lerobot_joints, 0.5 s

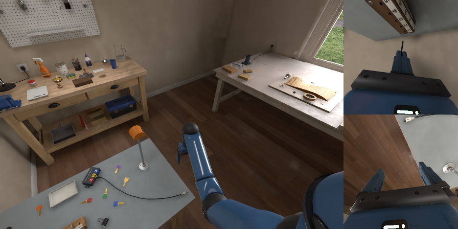R joints 3 22 86 0 -109 -3, 564 -244 152, 0 0 -100, 0 100 0, 94. L joints 68 11 80 -2 -39 3, 302 770 111, 28 74 -62, -94 35 0, 3. Torso joints 815. Base. Camera 111 -24 900, 73 -21 -65, -28 -96 0
{"right_j1.pos": 3.4, "right_j2.pos": 22.3, "right_j3.pos": 86.5, "right_j4.pos": 0.0, "right_j5.pos": -108.8, "right_j6.pos": -3.4, "right_grip.pos": 100, "left_j1.pos": 67.7, "left_j2.pos": 10.7, "left_j3.pos": 80.5, "left_j4.pos": -2.1, "left_j5.pos": -39.2, "left_j6.pos": 2.7, "left_grip.pos": 3, "t1.pos": 815.4, "forward.pos": 0.0, "left.pos": 0.0, "turn_left.pos": 0.0}

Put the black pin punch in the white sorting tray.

{"right_j1.pos": 3.4, "right_j2.pos": 22.3, "right_j3.pos": 86.5, "right_j4.pos": 0.0, "right_j5.pos": -108.8, "right_j6.pos": -3.4, "right_grip.pos": 100, "left_j1.pos": 61.0, "left_j2.pos": 10.5, "left_j3.pos": 85.4, "left_j4.pos": -10.1, "left_j5.pos": -51.1, "left_j6.pos": 23.8, "left_grip.pos": 0, "t1.pos": 815.4, "forward.pos": 0.1, "left.pos": 0.0, "turn_left.pos": 0.0}
